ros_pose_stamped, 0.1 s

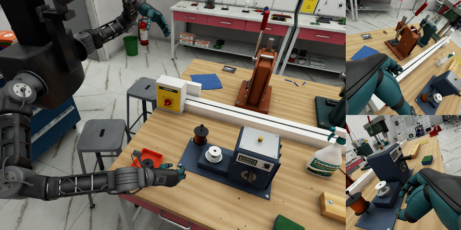R 659 -279 142, 15 80 -57, 98 -19 0, 21, tips 15 27 124, 23 67 124, 5 58 116, -11 40 101. L 473 227 486, 38 -71 -59, -68 -65 34, 96, tips 15 12 123, 21 -106 124, 4 -106 125, -13 -107 122. Base. Camera 747 -769 859, -15 73 -66, 98 20 0
right_pose: {position: {x: 0.6588, y: -0.2792, z: 0.1417}, orientation: {x: -0.683, y: -0.566, z: -0.356, w: 0.293}}
right_gripper: {position: 0.0209}
right_thumb: {thumb_x: 0.0150, thumb_y: 0.0269, thumb_z: 0.1240}
right_index: {index_x: 0.0226, index_y: 0.0671, index_z: 0.1239}
right_middle: {middle_x: 0.0046, middle_y: 0.0583, middle_z: 0.1157}
right_ring: {ring_x: -0.0105, ring_y: 0.0396, ring_z: 0.1012}
left_pose: {position: {x: 0.4727, y: 0.2269, z: 0.4865}, orientation: {x: 0.847, y: -0.282, z: 0.327, w: 0.310}}
left_gripper: {position: 0.0960}
left_thumb: {thumb_x: 0.0150, thumb_y: 0.0120, thumb_z: 0.1231}
left_index: {index_x: 0.0211, index_y: -0.1056, index_z: 0.1242}
left_middle: {middle_x: 0.0040, middle_y: -0.1062, middle_z: 0.1253}
left_ring: {ring_x: -0.0126, ring_y: -0.1069, ring_z: 0.1215}
base: {forward: 0.0000, left: 0.0000, turn_left: 0.000}

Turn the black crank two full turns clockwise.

right_pose: {position: {x: 0.6589, y: -0.2793, z: 0.1417}, orientation: {x: -0.683, y: -0.566, z: -0.356, w: 0.293}}
right_gripper: {position: 0.0165}
right_thumb: {thumb_x: 0.0152, thumb_y: 0.0274, thumb_z: 0.1240}
right_index: {index_x: 0.0216, index_y: 0.0541, index_z: 0.1189}
right_middle: {middle_x: 0.0046, middle_y: 0.0624, middle_z: 0.1197}
right_ring: {ring_x: -0.0105, ring_y: 0.0416, ring_z: 0.1052}
